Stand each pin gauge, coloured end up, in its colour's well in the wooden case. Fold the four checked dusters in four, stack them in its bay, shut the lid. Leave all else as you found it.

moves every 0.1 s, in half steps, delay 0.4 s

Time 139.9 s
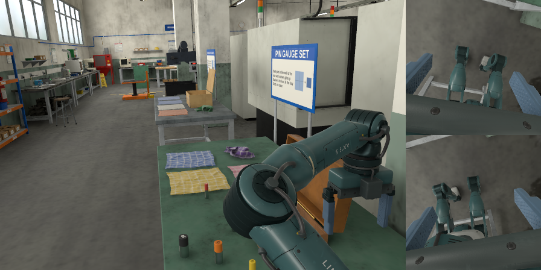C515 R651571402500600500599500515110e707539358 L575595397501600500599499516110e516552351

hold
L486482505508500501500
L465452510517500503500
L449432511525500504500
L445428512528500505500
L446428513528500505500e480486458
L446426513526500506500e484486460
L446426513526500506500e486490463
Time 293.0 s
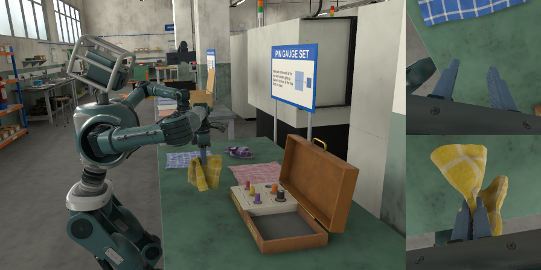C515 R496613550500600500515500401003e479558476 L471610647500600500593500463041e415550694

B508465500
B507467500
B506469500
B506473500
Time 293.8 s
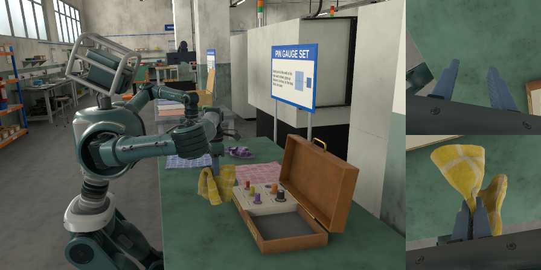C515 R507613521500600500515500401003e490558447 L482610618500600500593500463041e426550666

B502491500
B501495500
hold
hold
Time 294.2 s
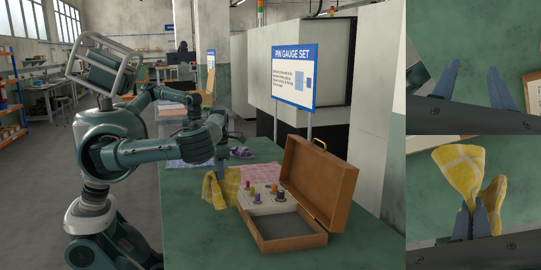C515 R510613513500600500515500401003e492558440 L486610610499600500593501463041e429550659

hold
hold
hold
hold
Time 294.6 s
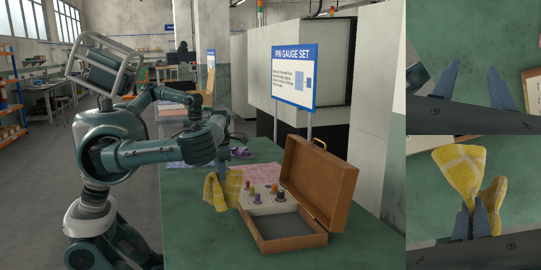C515 R511613512500600500515500401003e493558439 L486611609499600500593500463041e429550658

hold
hold
hold
hold
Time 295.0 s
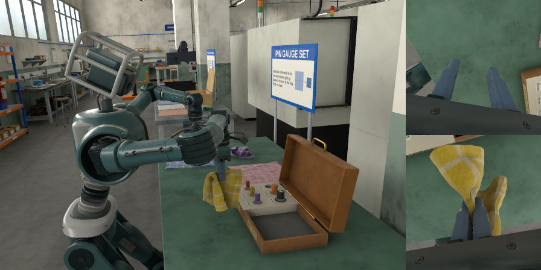C515 R510613512500600500515500401003e493558439 L486610609500600500593500463041e429550658

hold
hold
hold
hold
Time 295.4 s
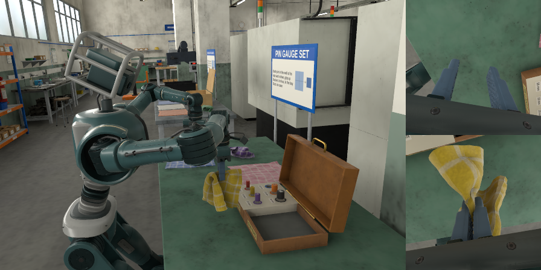C515 R511613512500600500515500401003e493558439 L486611609500600500593500463041e429550658

hold
hold
hold
hold
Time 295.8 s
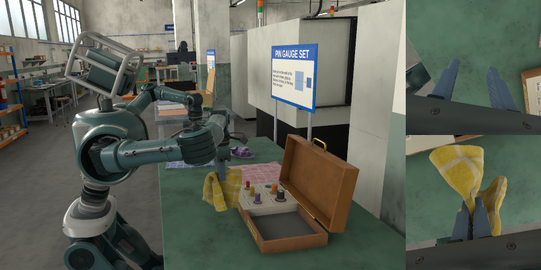C515 R511613512500600500515500401003e493558439 L486611609500600500593500463041e429550658

R527502503
R555504505
R568506506
R567504505
R565504506
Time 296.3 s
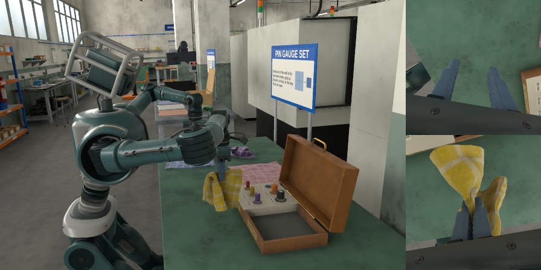C515 R511613512500600500515500401003e493558440 L486610609500600500593500463041e429550658

R565504506
R566506507
R565506506
R565506506
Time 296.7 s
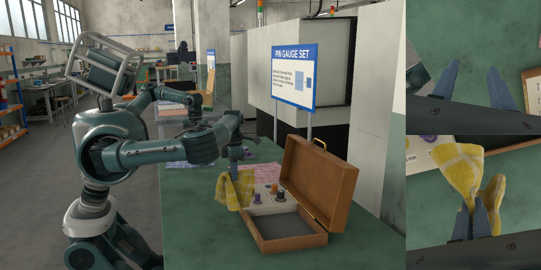C515 R525614513500600500515500401003e496560445 L486610609500600500593500463041e429550658

R565504506
R566504507
R566504507
R565504506
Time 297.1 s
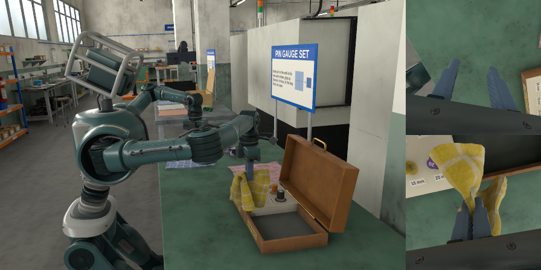C515 R540616514500600500515500401003e499562452 L486610609500600500593500463041e429550658

R562504505
R539502504500500500500
hold
R502500499
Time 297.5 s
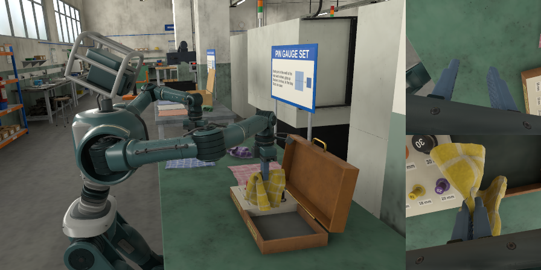C515 R553616515500600500515500401003e501563462 L486610609500600500593500463041e429550658

hold
hold
hold
hold
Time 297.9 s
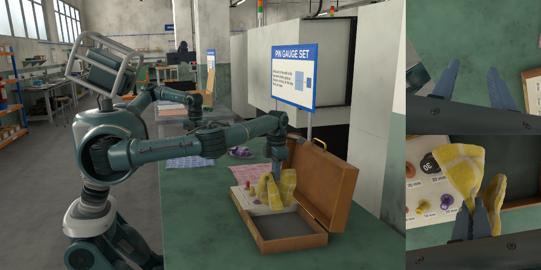C515 R559617515500600500515500401003e502564468 L486611609500600500593500463041e429550658

hold
hold
hold
hold
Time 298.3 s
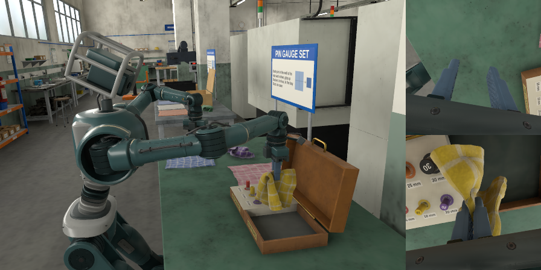C515 R559617515500600500515500401003e502564468 L486611609500600500593500463041e429550658

hold
hold
hold
hold
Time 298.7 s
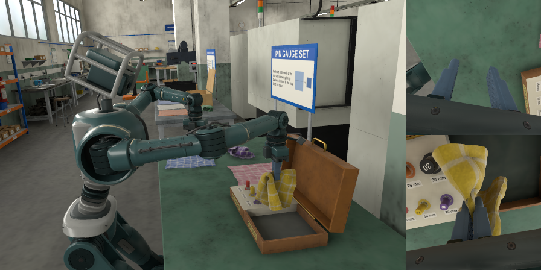C515 R559617515500600500515500401003e502564468 L486611609500600500593500463041e429550658

hold
hold
hold
R500510503511502502500
R497520507522504504500
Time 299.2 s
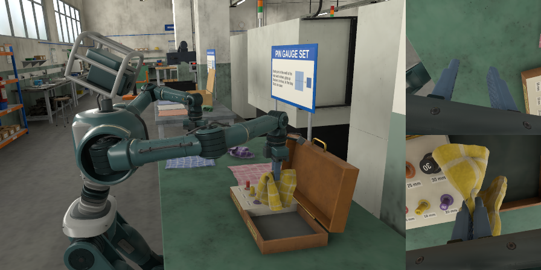C515 R559617515500600500515500401003e502564468 L486611609500600500593500463041e429550658

R499524508528504505500
R499522508528504505500
R500522507526504506500
R500522507526506506500
R500522507528506505500
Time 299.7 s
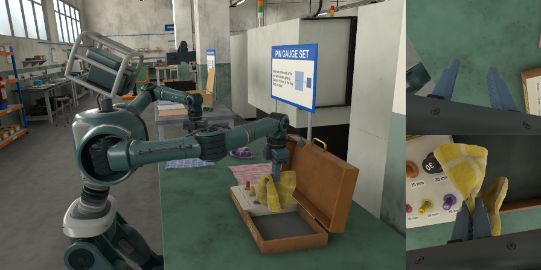C515 R559620516498599512513513402003e502568463 L486610609500600500593500463041e429550658

R499522506525504504500e496520473
R499522498517502503500e496516481
R501520492510500500500
R502522486506500501500
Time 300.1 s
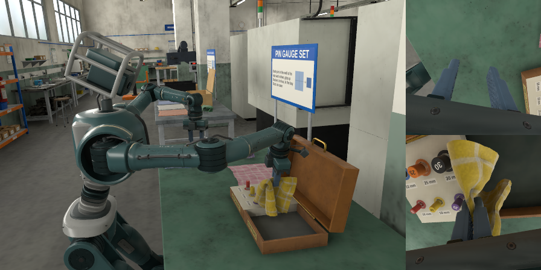C515 R559625518495595531508532406003e501574457 L486611609500600500593500463041e429550658

R504524485506500501500
R504522485
R502522486503500500500
R503518483503500500500
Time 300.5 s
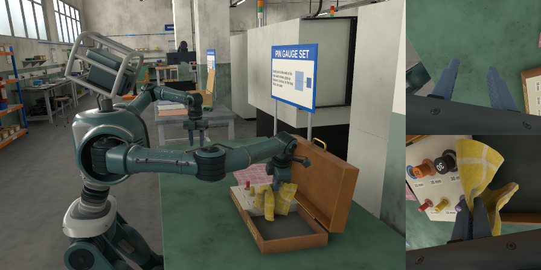C515 R559629517494592540508540409003e500577453 L486610609500600500593500463041e429550658

R504516478503500500500
R504514475503500500500
R506514477503500500500
R504516478503502500500
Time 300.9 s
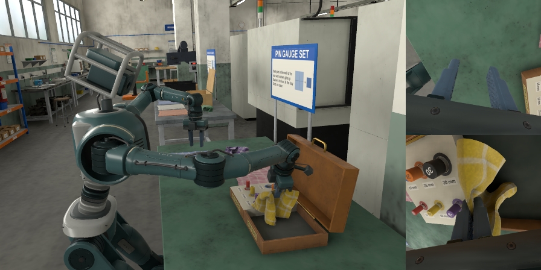C515 R560634514494591542507542410003e499580452 L486611609499600500593500463041e429550658

R504516478503500500500
R504516478503500500500
R504514478503500500500
R504514475503500500500
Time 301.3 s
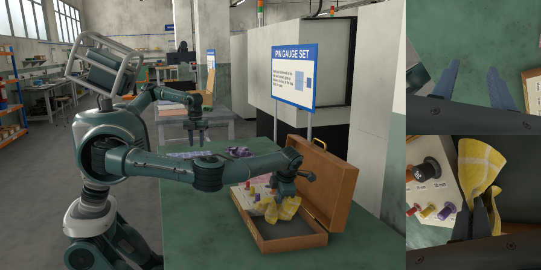C515 R561637509493590544507544411003e498582449 L486610609500600500593500463041e429550658

R504516475503500500500
R504518478
R505518479
R505518479
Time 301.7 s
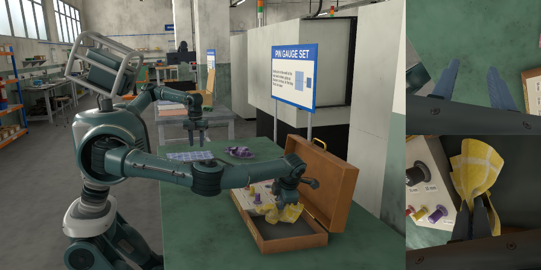C515 R561640504493589545507546411003e497584447 L486611609500600500593500463041e429550658

R504518478
R504518478
R504518478
R504518478
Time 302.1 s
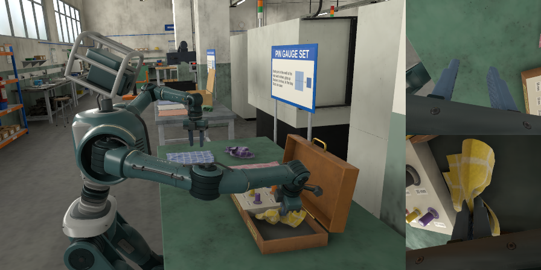C515 R562644499493588546507547412003e497586446 L486610609500600500593500463041e429550658

R504520478
R503520481
R505518482
R504514485502498499500e493532505
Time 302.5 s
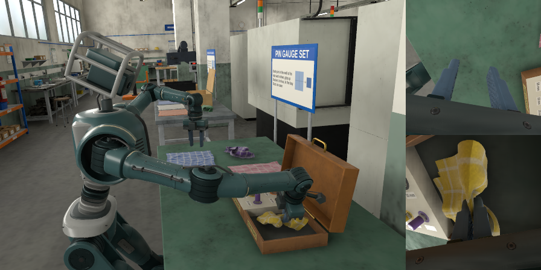C515 R563648494493588546507547412003e496588446 L486611609500600500593500463041e429550658

R503516481502500499500e489556508
R500516478500504500500e489550505
R500508486498504501500e494522502
hold
